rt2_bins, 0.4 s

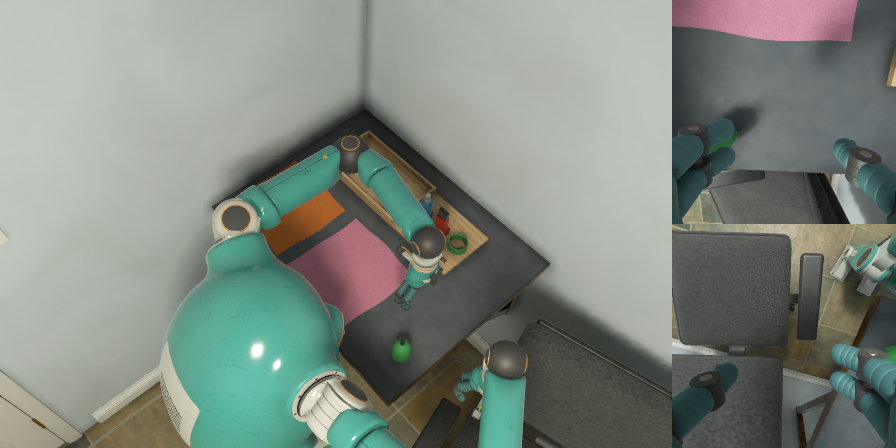R 349 -344 228, 0 0 -100, -49 87 0, 69, tips 0 -44 145, 12 43 146, -12 43 146. L 406 -28 146, 0 0 -100, 98 17 0, 74, tips 0 46 145, 12 -45 147, -12 -45 147. Base. Camera -111 -566 1550, 26 49 -83, 87 -50 -2

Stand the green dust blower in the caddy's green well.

0 128 128 128 128 128 128 113 128 128 128 128 128 128 128 128 128 78 85 126 129 127 130 105 128 128 128 128 128 128 128 128 128 128 128 128
